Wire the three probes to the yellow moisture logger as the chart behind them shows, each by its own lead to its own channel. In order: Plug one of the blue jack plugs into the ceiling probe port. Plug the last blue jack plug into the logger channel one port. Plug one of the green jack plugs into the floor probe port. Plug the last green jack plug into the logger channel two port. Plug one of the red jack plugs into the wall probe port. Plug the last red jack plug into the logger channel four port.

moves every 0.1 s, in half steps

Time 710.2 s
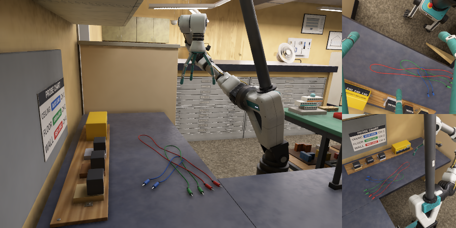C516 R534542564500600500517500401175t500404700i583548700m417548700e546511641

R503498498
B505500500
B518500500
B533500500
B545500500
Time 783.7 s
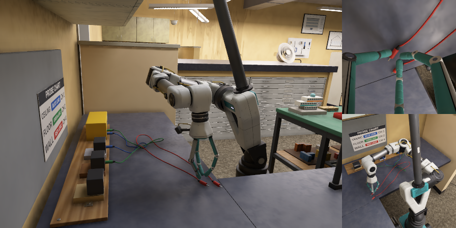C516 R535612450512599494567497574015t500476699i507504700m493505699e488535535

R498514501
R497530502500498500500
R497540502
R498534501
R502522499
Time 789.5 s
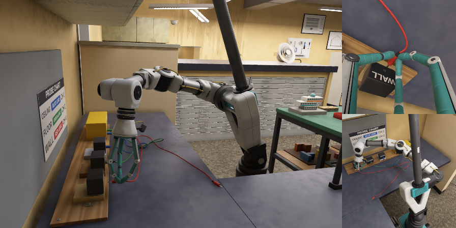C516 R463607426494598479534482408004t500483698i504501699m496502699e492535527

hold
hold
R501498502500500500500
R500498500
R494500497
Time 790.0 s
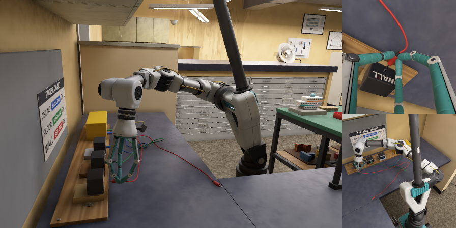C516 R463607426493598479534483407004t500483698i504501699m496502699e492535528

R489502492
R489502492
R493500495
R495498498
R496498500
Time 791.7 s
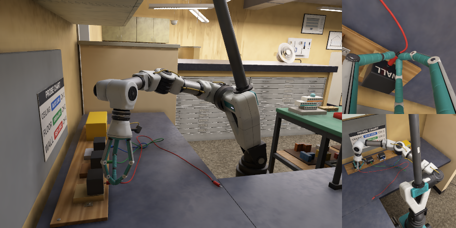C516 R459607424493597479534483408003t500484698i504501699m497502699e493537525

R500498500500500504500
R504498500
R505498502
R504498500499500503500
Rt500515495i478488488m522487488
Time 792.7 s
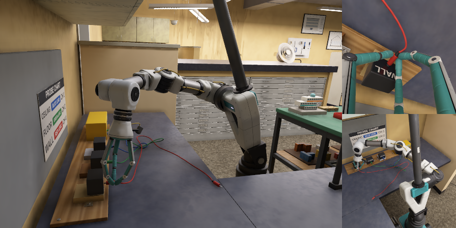C516 R459607424490597479534483408012t500477698i506503699m494503700e493536525

Rt500493500
Rt500497501
hold
Rt500500501
Rt500500501
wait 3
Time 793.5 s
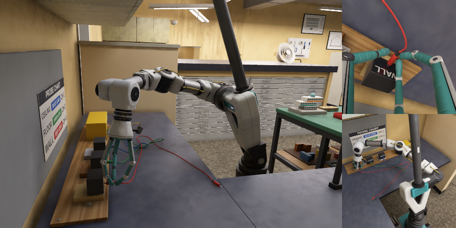C516 R459607424490597479534483408018t500471700i507504699m492504700e493536525

R509500504494508506500t500503500i497499500m503498500
R517504506488512511500t500505500i496498500m505497500
R521504509490510510500t500505500i495498500
R516502507494506506500t500505500i496498500
R509502504t500505500
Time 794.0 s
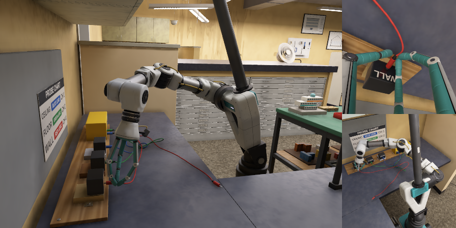C516 R461608425483595474529480407009t500478699i504502700m494502701e491532531

R504500503t500505500i494497499m507497499
Rt500505500
R501498502t500505500
Rt500501500
Rt500507498i488493495m514493494
R500498500t500512496i481490491m521489490
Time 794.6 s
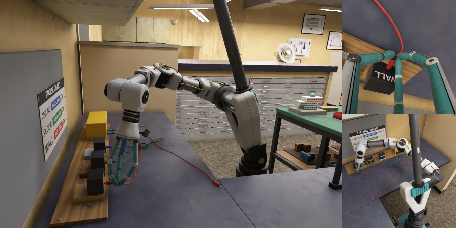C516 R461608425483595474529480407004t500483700i504501701m495501702e491532532

R497498499t500514495i478488490m523488489
R495498498t500514495i477489489m523488489
R489496497t500514495i475488488m523489488
R485496497t500517494i473486486m526487486
R480494497t500519493i470485484m528485484
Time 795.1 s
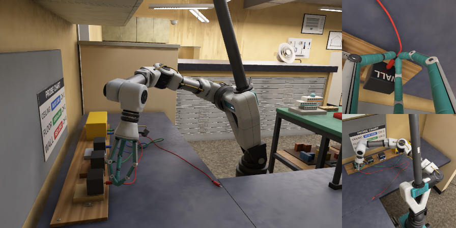C516 R461608425484595474529480407001t500486699i505500701m498500700e491533531

R476496497t500521492i467484482m530484483
R473496497t500522492i465483481m531483482
R473496497
R477496496t500521492
hold
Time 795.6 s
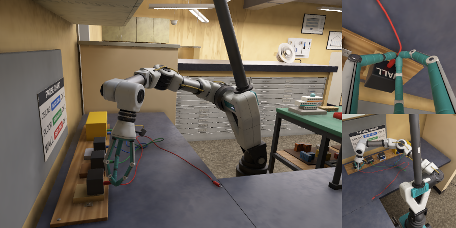C516 R459608424485595475529480407002t500486698i507500702m501499699e491534530

hold
hold
R491498500
R498500501
R505500502e500494504
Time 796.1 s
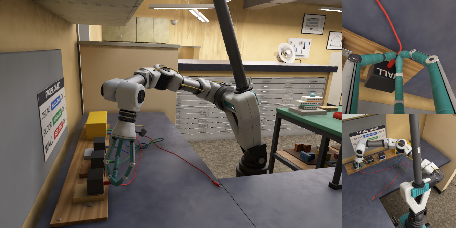C516 R459608424484595474529480406003t500487698i508500702m502499699e491534530

R508500502e501494502
R508500502
Ri463483480
hold
hold
Rt500493500i501505499m494504500
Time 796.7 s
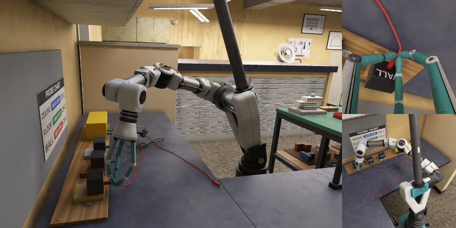C516 R459608425483595474529480406002t500487698i507500702m501499699e491532531

Rt500494499
Rt500495498i501504498m494503500
Rt500492500m496502500
Rt500495501i500500499m496502500
Rt500497502m494503500
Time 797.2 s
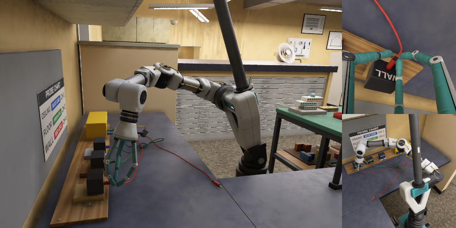C516 R459609425483595474529480407013t500477697i508505700m494504699e491532531

Rm494502500
Rm499500500
Rt500500501m502499500
Rm503499500
Rt500499501m502499500
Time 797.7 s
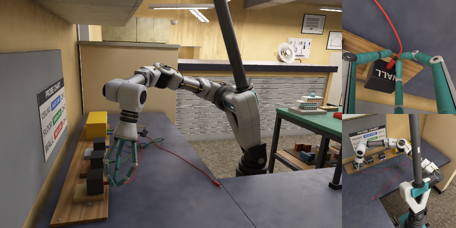C516 R459608425483595474529480407016t500476700i508505700m492505699e491532531

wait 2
R515478503
R531458506500498500500
R553450514501486502500
R569460517503474501500
R571476520504464500500
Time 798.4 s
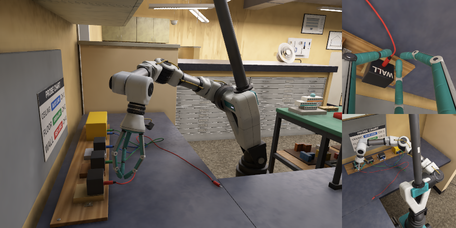C516 R467602426484595473536480409016t500476700i508505699m492505699e491526534

R567484518504460500500
R564492520504458500500
R563496518504458500500
R561502519504456500500
R563504518504456500500
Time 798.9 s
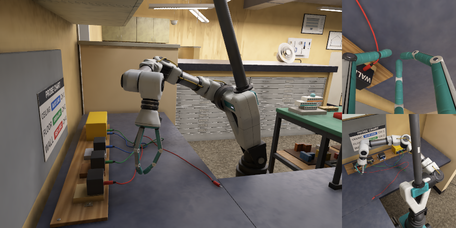C516 R482600430493596473563483424016t500476700i508505699m492505699e490525539

R561504519504456500500
R561506519505458502500
R560506517504458503500
R560508517504458503500
R560508517504456503500
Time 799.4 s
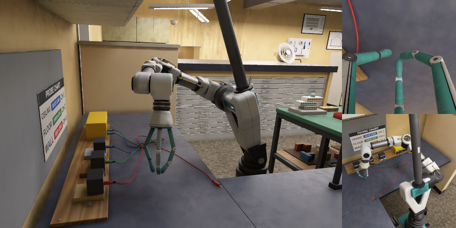C516 R494601434500597474583486446016t500476700i508505699m492505699e488526542

R563508518504456503500
R563506518504456503500
R561506519504458503500
R560506517504458503500
R562508516502458503500
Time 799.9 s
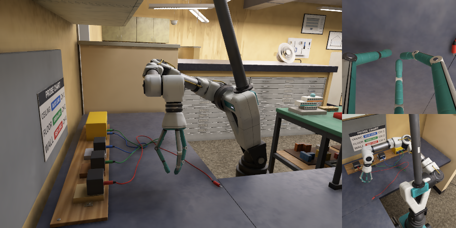C516 R510604439506597478597489480016t500476700i508505699m492505699e487528542

R562508516502458503500
R563508518502456503500
R563506518502456503500
R562506516502456503500
R562508516502458503500
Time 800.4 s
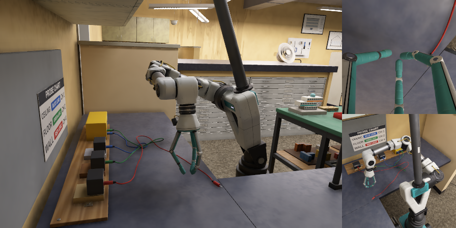C516 R523606443510598482599493514016t500476700i508505699m492505699e487529540

R563508518502458503500
R563510518500458504500
R563512518499456503500
R562514516499458503500e505508484
R560516517499458503500
